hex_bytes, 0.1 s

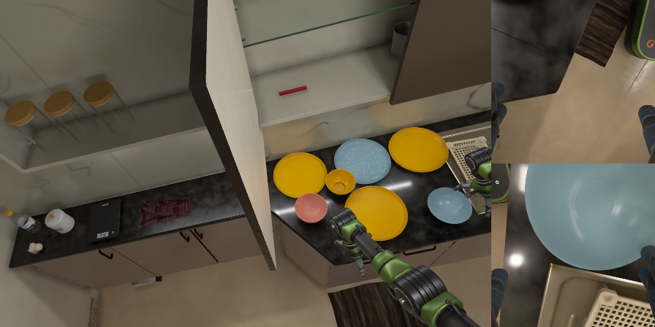R 708 1371 606, 0 100 0, -47 0 88, 126, tips 0 -75 146, 12 74 147, -12 74 147. L 179 1346 391, -1 100 0, 46 1 -89, 126, tips 0 75 145, 12 -74 147, -12 -74 147. Base. Camera 1474, -15 83 54, 98 18 0

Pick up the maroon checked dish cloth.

80080080080080080000080080080080080080080080080080F7D48098357AF88D000800800800800800800800800800800800800
